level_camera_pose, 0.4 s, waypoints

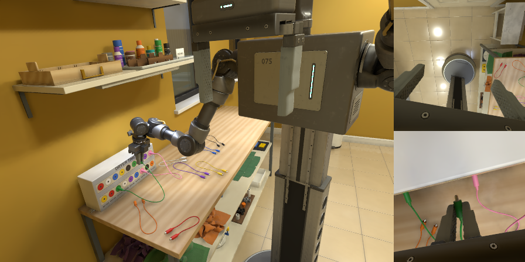R -348 566 1036, -18 98 10, 50 0 87, 11. L 51 76 290, 0 100 0, -73 0 69, 110. Base. Camera 717, -3 38 93, 100 8 0
R413642509482598510550500587011 L513519322500600500427500569110 B500500500

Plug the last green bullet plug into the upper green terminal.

R410646511482598510548500588000
